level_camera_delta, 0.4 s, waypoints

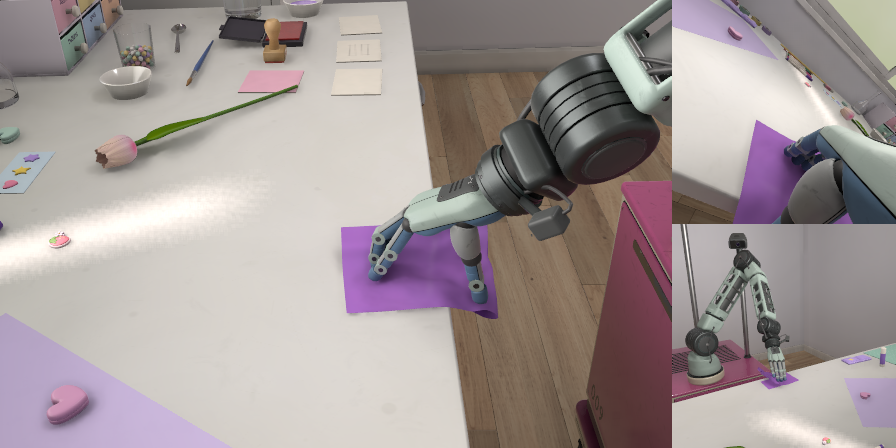R 69 436 579, -12 99 2, -95 -12 29, 81, tips 13 -11 103, 17 89 104, 3 89 105, -10 90 102, -24 88 86. Camera 1182, -2 54 84, 100 4 0

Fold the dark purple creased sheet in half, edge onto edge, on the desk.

R501504500502500507500t500500500i500500500m500501501r500499499l501499500
